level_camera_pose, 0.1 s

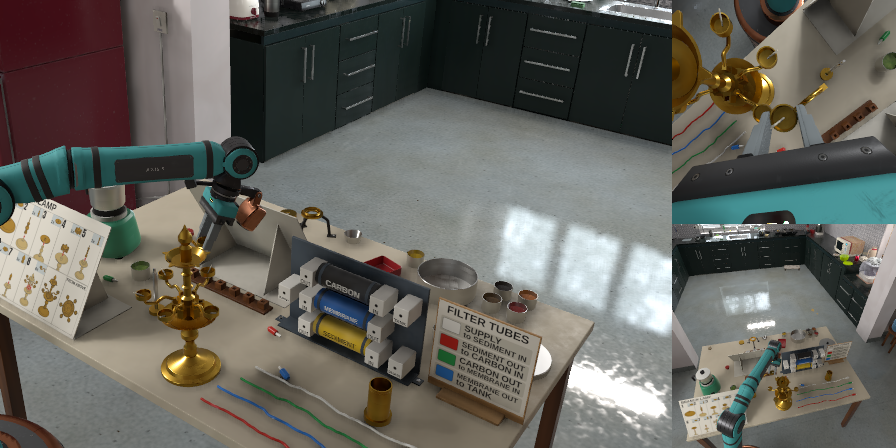R -272 893 1594, -35 92 -16, -48 -3 88, 35. Base. Camera 1173, 2 46 89, 100 -5 0
R432723649465592484452497588035 B500500500

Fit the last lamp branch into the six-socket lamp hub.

R439719639470592475434499575000
